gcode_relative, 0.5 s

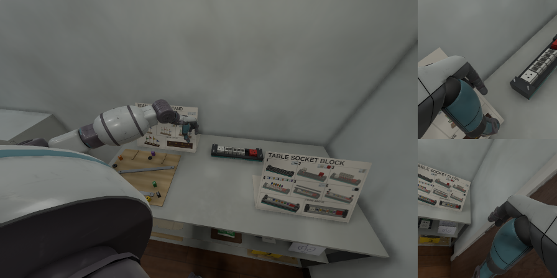R 151 -499 588, 0 0 -100, 100 0 0, 119, tips 21 -14 152, 30 130 154, 6 130 154. L 567 468 169, 1 -14 -99, -100 -6 0, 37, tips 21 -18 153, 21 -97 155, 9 -55 93. Base. Head 34 44. Camera 123 46 732, 59 40 -70, 56 -83 0

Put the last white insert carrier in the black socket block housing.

T2 G91 G1 X-85.4 Y80.0 Z-13.8 A1.9 B-0.1 C-9.1 S37.2
